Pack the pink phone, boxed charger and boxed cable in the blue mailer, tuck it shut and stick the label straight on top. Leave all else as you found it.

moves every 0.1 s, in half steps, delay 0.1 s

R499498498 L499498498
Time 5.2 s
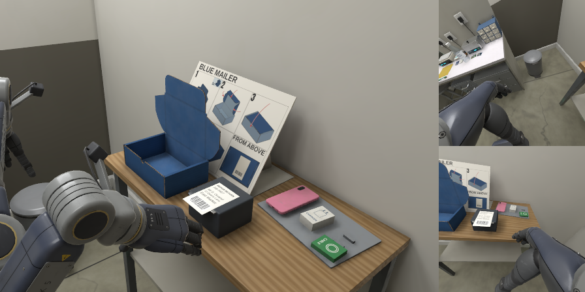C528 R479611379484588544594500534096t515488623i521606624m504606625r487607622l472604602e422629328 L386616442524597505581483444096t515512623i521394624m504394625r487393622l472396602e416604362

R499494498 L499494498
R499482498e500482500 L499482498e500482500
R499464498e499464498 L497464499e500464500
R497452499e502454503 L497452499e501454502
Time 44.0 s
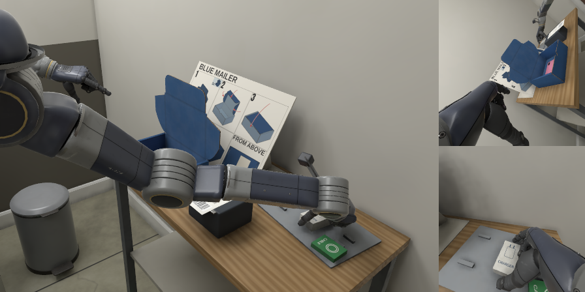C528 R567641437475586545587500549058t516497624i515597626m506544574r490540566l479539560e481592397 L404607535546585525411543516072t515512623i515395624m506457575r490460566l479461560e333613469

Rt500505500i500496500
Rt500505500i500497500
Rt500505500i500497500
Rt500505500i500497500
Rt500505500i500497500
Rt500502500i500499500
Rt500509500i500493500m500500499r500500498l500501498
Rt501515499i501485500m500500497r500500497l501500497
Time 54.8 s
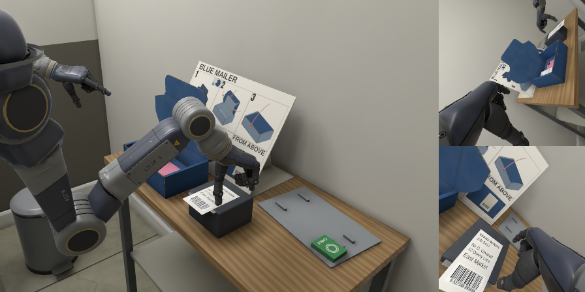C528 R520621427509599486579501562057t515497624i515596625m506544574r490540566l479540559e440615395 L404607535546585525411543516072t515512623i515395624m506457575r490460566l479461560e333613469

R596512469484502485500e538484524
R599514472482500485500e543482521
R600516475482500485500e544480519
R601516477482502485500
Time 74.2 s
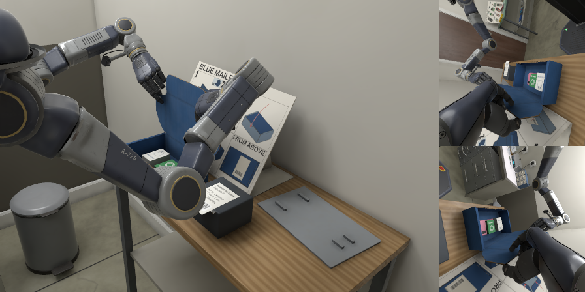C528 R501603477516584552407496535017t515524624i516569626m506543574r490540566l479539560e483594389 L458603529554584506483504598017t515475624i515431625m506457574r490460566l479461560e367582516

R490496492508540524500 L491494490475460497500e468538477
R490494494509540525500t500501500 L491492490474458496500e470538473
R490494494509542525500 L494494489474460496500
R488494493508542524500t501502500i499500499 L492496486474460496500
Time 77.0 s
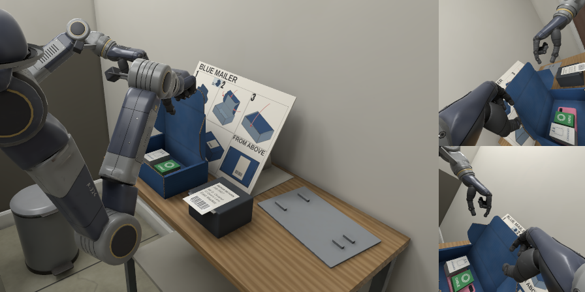C528 R475583478503589546531455584017t515524625i515569625m506543574r490540566l479539560e458612389 L450588523540590481409542507017t515475624i515431625m506457574r490460566l479461560e352595506

R491464544499528536500 L520522538464500520500
R505470547497530535500 L513532527464500520500
R516474547497530535500 L511542521463500522500
R524480548497528535500 L511548521463500522500
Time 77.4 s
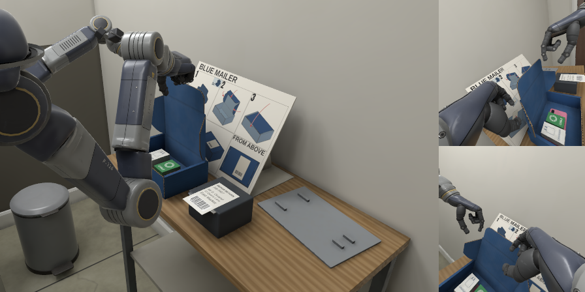C528 R473576487490589545556467576017t515524625i515569625m506543574r490540566l479539560e463605400 L453593529527587458404529498017t515475624i515431625m506457574r490460566l479461560e358589512

R532488551496524531500 L512552520464500520500
R535494548498520523500 L512548518469500520500
R521496528500512511500 L507530509482500514500
R507498505 L500508500494500504500
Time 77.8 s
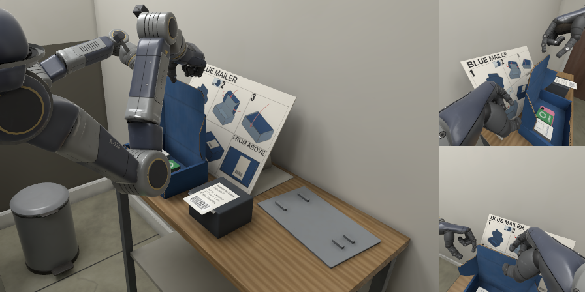C528 R480574500478586545576486563017t515524625i515569625m506543574r490540566l479539560e466596412 L456604534512574434401510493017t515475624i515431625m506457574r490460566l479461560e370583515

R500496496502500501500 L497498497
hold
hold
R503520499501500498500t500505500i500497500
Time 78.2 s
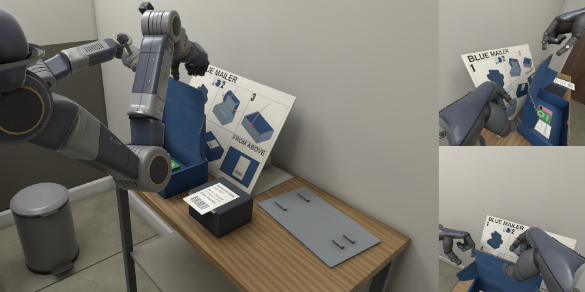C528 R480573500477586546577486563017t515524625i515569625m506543574r490540566l479539560e466596412 L456604534512573433401510493017t515475624i515431625m506457574r490460566l479461560e370583515

R503538497i500496500
R501538496501500498500t500506500
R501528496t500505500i500496500
R501516496t500505500i500496500
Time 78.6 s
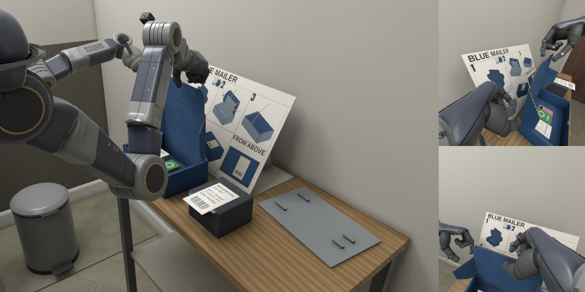C528 R480580500478586546576485563010t515529625i515566625m506543574r490540566l479539560e464600409 L456605534512573433401509493017t515475624i515431625m506457574r490460566l479461560e370583515

R499506497503500497500t500505500i500496500
R490500492508502484500t500505500i500496500
R482502485514502471500t499505500i500496500
R479502483518502464500t499505500i500496500
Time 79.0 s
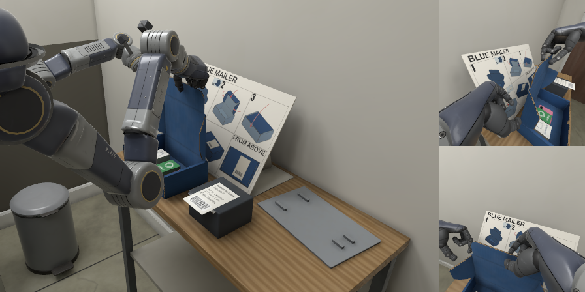C528 R480582500484586549576479562002t515535625i516561625m506543574r490540566l479539560e462603406 L456605534512573433401509493017t515475624i515431625m506457574r490460566l479461560e370583515

R479504483518504464500t500505500i501495500
R481506484518506464500t500503500i500499500
R481510484518506464500t501507497i501493497m500500499r500501499l500500499
R481512484518506464500t502516493i503484493m500500497r500500497l500500497
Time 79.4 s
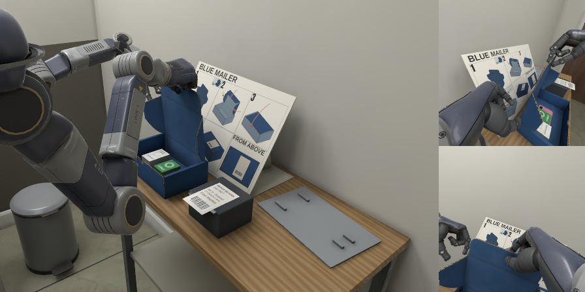C528 R477583497508579560568451555000t515541625i516558626m506543574r490540566l479539560e453612396 L456605534512573433401509493017t515475624i515431625m506457574r490460566l479461560e370583515

R482514486518506464500t503524488i505475488l501500497
R484516487518506464500t503523488i505475488m500500497r500500497
R486518486520508465500t502522489i505474488m500500497r500500497l501501498
R487520489519510467500m500500497r500500497l501501498
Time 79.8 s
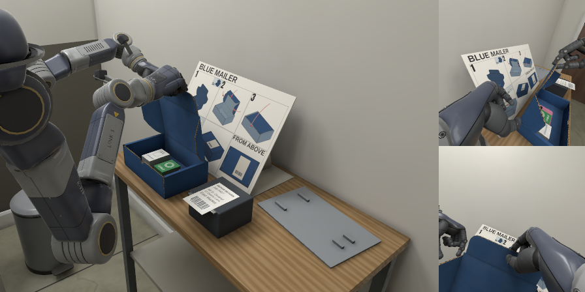C528 R473585494531564570553427543000t516545623i516557625m506543571r490540563l479539557e442618383 L456605534512573433401509493017t515475624i515431625m506457574r490460566l479461560e370583515

R489524489519510469500i505474487m500500497r500500497l500500498
R488534491510510474500t501520490m500500497r500500497l500500498
R488540493503514482500
R493532497499512491500t500518491i505473487m500500497r500501498l500501498
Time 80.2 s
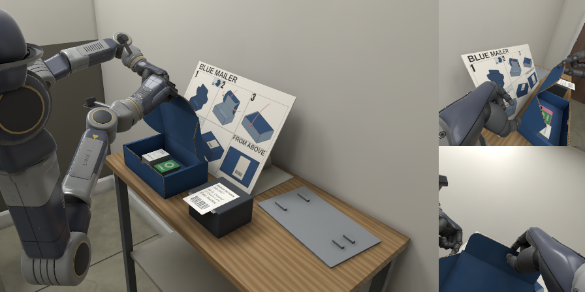C528 R470587492549545574536411530000t517546622i516558625m507544568r490540559l479540554e434620374 L456604534512573433401510493017t515475624i515431625m506457574r490460566l479461560e370583515

R502522501t500515493m500500497l500501498
hold
Rm500501498r499501499l500501499
hold
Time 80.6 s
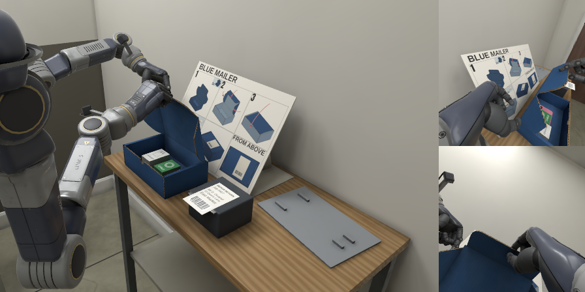C528 R469589491555542572533410527000t516548621i516559625m507544564r491541557l479541552e434620373 L456605534512573433401509493017t515475624i515431625m506457574r490460566l479461560e370583515

Rt500512494i505475489 Lt500503500i500497500
R506514502t500505498i502489497 L501498498499500502500t500510500i500490500
R504514501t500499500i500501500m500499501r501499501l500499500 L501498498499500504500
R503522499t500498500i500501500 L501498498499500504500
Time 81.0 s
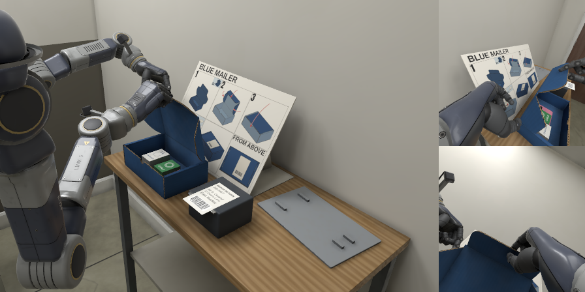C528 R469589491555542572533410527000t516548621i516560626m507545563r490541557l478542551e434620373 L456604534512573433401509493022t515479624i515427625m506457574r490460566l479461560e370583515

R501530496499500502500t500496500i500501499 Lt500503500
R501534496t500495500i500501499
R506542500t500486502i500505499m500499503r500500502l501499503 L500498496
R509546504t499484503m500499506r499499503
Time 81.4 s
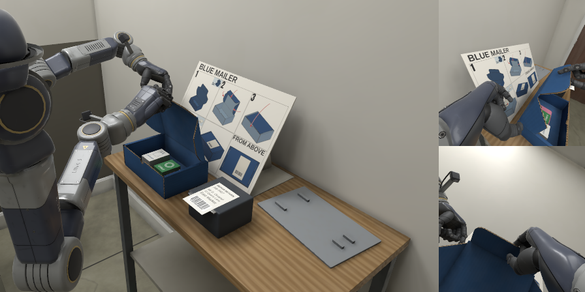C528 R468593491555542572532409528000t516545621i515568626m507544565r491540558l478541551e432620371 L456604534510573432401507493032t515485624i515421625m506457574r490460566l479461560e370582515

R511546504t499486502m500500506r499501505
R511540504t499492501i501492498m499501507r500500504l500499505
R512536503t500496501i501487498m499502507
R512528503i501487498m500500504r500500502
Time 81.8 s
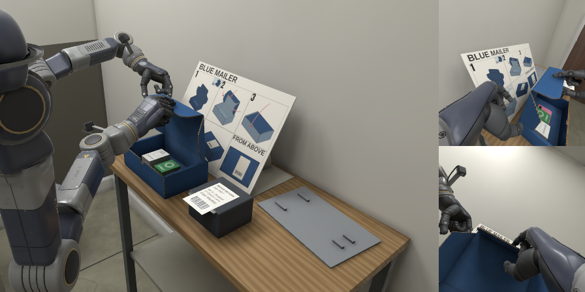C528 R469601492555542572532409528017t515529624i514579626m506544571r490540562l479539555e432620370 L456604534510573432401507493032t515486624i515421625m506457574r490460566l479461560e370582515

R512520503i501487498m500500501r500500502l500500502
R512514503t500499500i501486498
R508510501i501486498m500500499r500500502
R502500494i501485498
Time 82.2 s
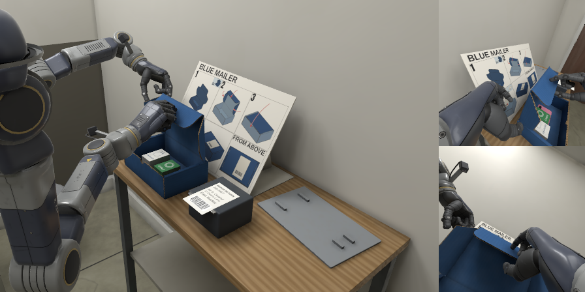C528 R470604492555542573532409528017t515527624i515575625m506544575r490540565l478539559e432620370 L456604534510573432401507493032t515486624i515421625m506457574r490460566l479461560e370582515

R495486490
R494474489i501489499
R495468491
R500460494495502507500i501496500
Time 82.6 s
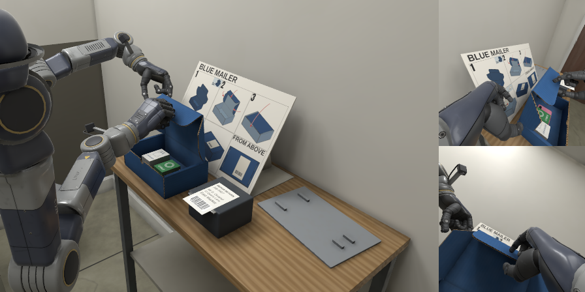C528 R469600491555542572533410528013t515526624i515564624m506544574r490540566l478539560e431620370 L456604534510573432401507493032t515486624i515421625m506457574r490460566l479461560e370583515

R503450497491502512500i501498500
R498446495487502516500i500501500
R488446487486500520500i499505501
R497462469486490520500i499507501
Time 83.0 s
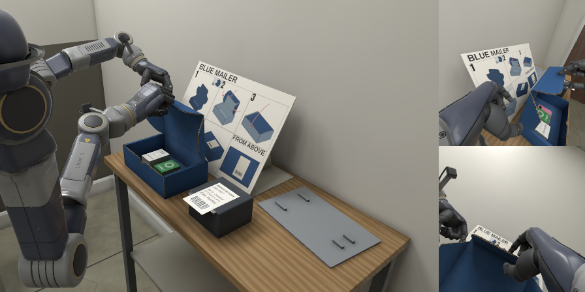C528 R468590490552551569540415533011t515526624i516561624m506544574r490540566l478539560e434620374 L456604534510573432401507493032t515486624i515421625m506457574r490460566l479461560e370583515

R513482451488478519500i499504501
R522490444493474519500
R515492463497482512500 L500498496
R503496486
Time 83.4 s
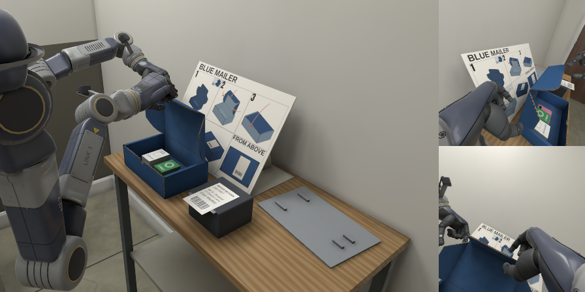C528 R470585482534564569547425546014t515526624i515567626m506544574r490540566l478539560e433620372 L456604534510573432401507493032t515486624i515421625m506457574r490460566l479461560e370583515

hold
hold
hold
hold
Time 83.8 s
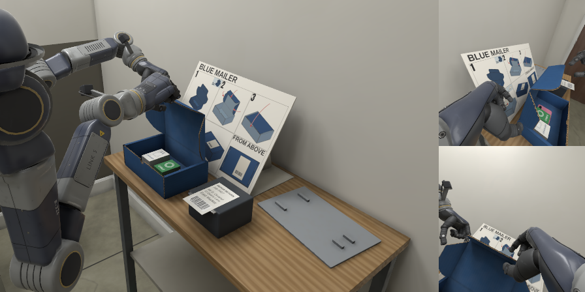C528 R470585480531565570547426548014t515526624i515567626m506544574r490540566l478539560e432620371 L456604534510573432401507493032t515486624i515421625m506457574r490460566l479461560e370583515

hold
L500496496
R499500497
hold
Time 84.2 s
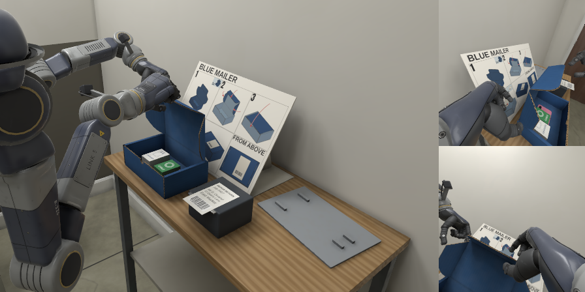C528 R470585480531565570547426548014t515526624i515567626m506544574r490540566l478539560e432620371 L456604533510573432401507493032t515486624i515421625m506457574r490460566l479461560e370583515

hold
R522504494494490510500t500497500i500503500
R545508490488482521500t500489500i500511500
R559506487486478525500t500489500i500512500
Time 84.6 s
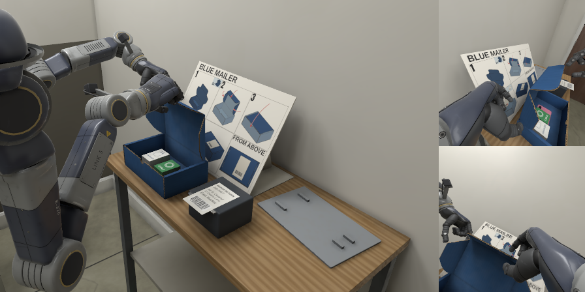C528 R473586480524569569549430553016t515525624i515568626m506544574r490540566l478539560e433620372 L456604533510573432401507493032t515486624i515421625m506457574r490460566l479461560e370583515

R565506487484474530500
R568504486483470532500e592478538
R568502486482468534500 L500498496
R565508487482468534500t500499500
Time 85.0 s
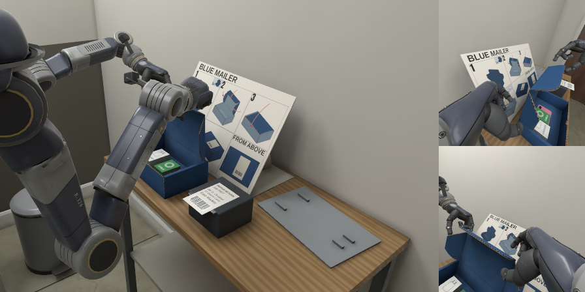C528 R489589477489580559549453573032t515515624i515579626m506544574r490540566l478539560e453616381 L456604533510573432401507493032t515486624i515421625m506457574r490460566l479461560e370583515

R556520490482470534500
R549532491481472533500
R543542493481470531500
R540550496483470532500
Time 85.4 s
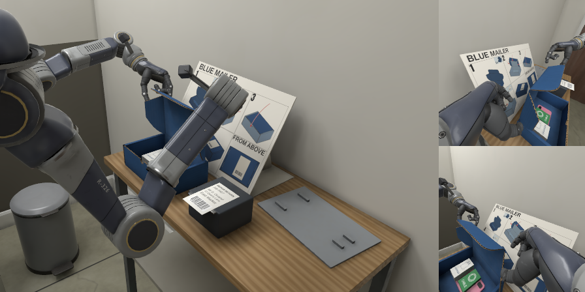C528 R498594475460581543541474587032t515514624i515579626m506544574r490540566l478539560e465609385 L456604533510573432401507493032t515486624i515421625m506457574r490460566l479461560e370583515

R540556496482472534500 L499500497
R525548501485476528500 L502500490e497498501
R490524513490488513500 L510498469e493508495
R463506522 L516496455501500498500e495518490
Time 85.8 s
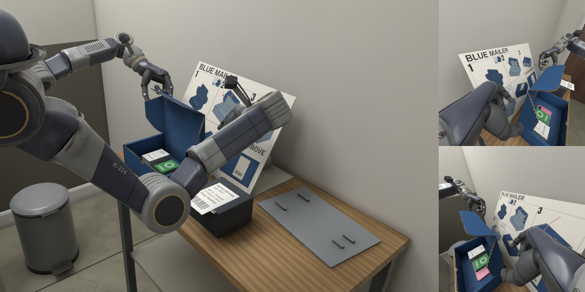C528 R504605475436573523526492596032t515514624i515579626m506544574r490540566l478539560e477600390 L457604532510573433401507493032t515486624i515421625m506457574r490460566l479461560e369583515

R454498525 L515498450
R458498524 L515498452
R463500524 L517500457
R466502517505500498500 L511502461503500497500
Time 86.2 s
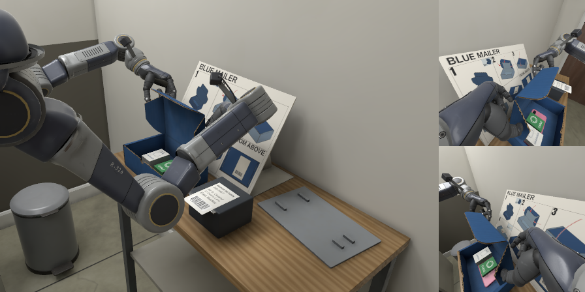C528 R495605480436574523526493596033t514514624i515579626m506544574r490540566l478539560e474601392 L460604522511573433401508493033t515487624i515421625m506457574r490460566l479461560e368588512

R466506499515500489500 L493504463510500485500
R465508484524500477500t501502500 L476506467517500472500
R463510475528500468500 L469510469524500466500t501498500
R465514473527500465500 L469514470528500466500e453554445
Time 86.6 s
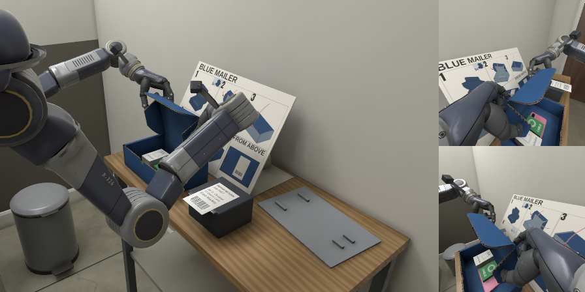C528 R488606480446577532524477594033t514514624i515579626m506544574r490540566l478539560e467607389 L459606515522577441403523494033t514487624i515421625m506457574r490460566l479461560e363595507

R467518474527500465500 L470520471528500466500e458552436
R469524475528500466500 L470524473528502466500
R471530476530500467500 L472528474527502465500t501499501
R473532476530498469500t502501501 L475532475525502465500
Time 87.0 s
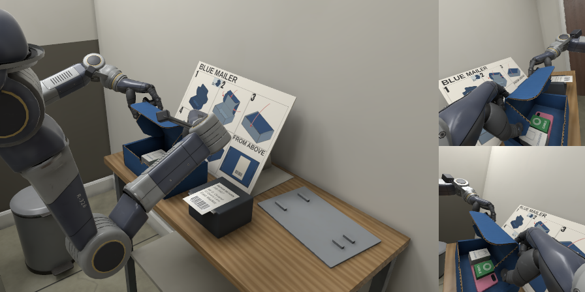C528 R482611475467580550514452587032t515514624i515579626m506544574r490540566l478539560e451616380 L453610510543580458412548503032t515486624i515421625m506457574r490460566l479461560e353608492

R476534480530496469500 L476534478524504466500m500500501
R479534481522490470500m500499500 L479532483525510473500
R486526486503482471500t501501500 L483526489527518491500t500498500
R493518491485478473500 L490518494529522509500
